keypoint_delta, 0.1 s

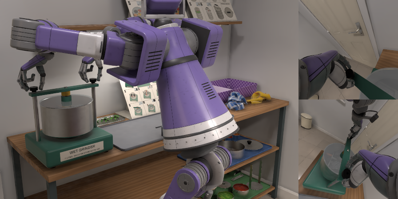R -258 294 1480, 0 100 1, -90 0 -43, 38, tips 15 20 125, 24 73 126, 6 73 125, -10 40 66. L -467 294 1310, 0 100 1, 99 0 14, 37, tips 15 -21 124, 24 -73 126, 6 -73 126, -10 -40 66. Base. Camera 610, 0 26 97, 100 0 0

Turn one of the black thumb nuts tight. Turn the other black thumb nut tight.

R499500500487501518515501481t499500500m500501500r500500500 L500501501496500522505500473t500500500i500500500m500500500r500500499 B500500500
